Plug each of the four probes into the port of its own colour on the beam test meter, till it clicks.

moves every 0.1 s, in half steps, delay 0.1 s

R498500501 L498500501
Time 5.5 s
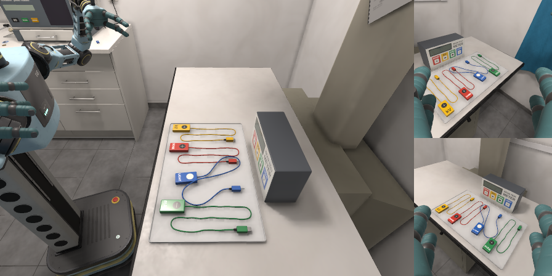C543 R417553329575535556562489423111t519434631i519566631m481566631r481434631e362607281 L408559458562529427427490433112t519566631i519434631m481434631r481566631e335605522

B505500500
B517500500
B531500500
B542500500
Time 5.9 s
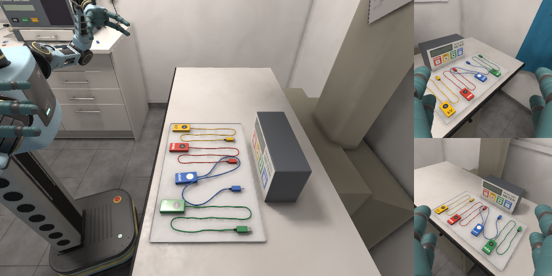C543 R420553330576534556562489422111t519434631i519566631m481566631r481434631e365607282 L410559459563529428427491433112t519566631i519434631m481434631r481566631e338605523

B545500500
B541500500
B530500500
B514500500
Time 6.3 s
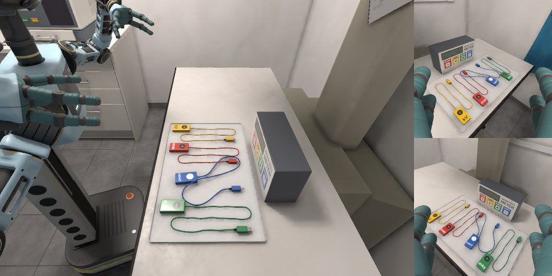C543 R441554338575535556562489423111t519434631i519566631m481566631r481434631e382607289 L431560467562529427427489433112t519566631i519434631m481434631r481566631e355605529

hold
hold
hold
hold
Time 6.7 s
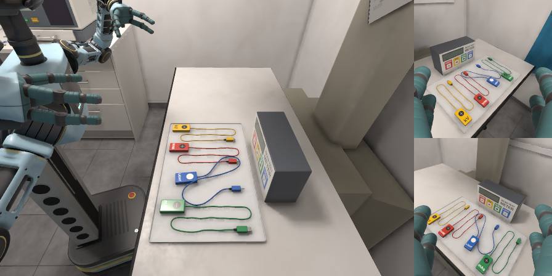C543 R439553337576534556562489422111t519434631i519566631m481566631r481434631e385607290 L430559466562529428427491433112t519566631i519434631m481434631r481566631e358605531

hold
hold
R496498499
hold
